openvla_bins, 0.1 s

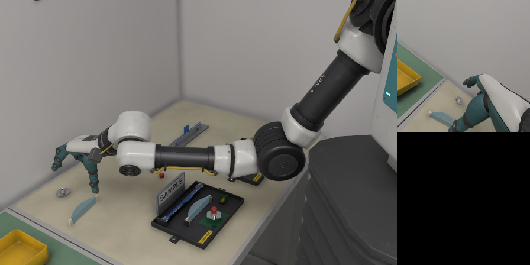R -296 106 985, -32 79 52, -85 -48 20, 96, tips 15 -11 123, 24 104 125, 6 105 125, -10 40 66, -21 39 59. Base. Camera 1477, -1 -88 -48

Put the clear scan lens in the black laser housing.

129 134 131 128 130 124 206 128 128 128 128 128 128 128 127 128 128 128 128 128 128 128 128 128 128
